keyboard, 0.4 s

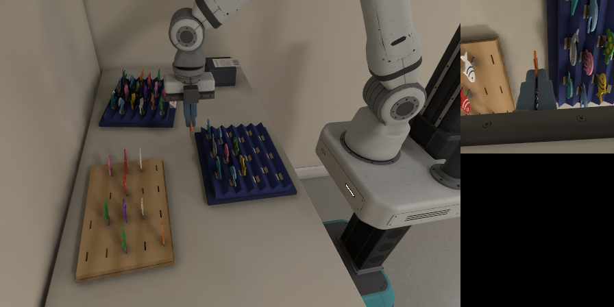R -75 435 620, 0 100 0, 97 0 22, 1. Base. Camera 590, 4 65 76, 100 -6 0

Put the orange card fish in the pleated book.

> d62 f4 w69 e1 x1
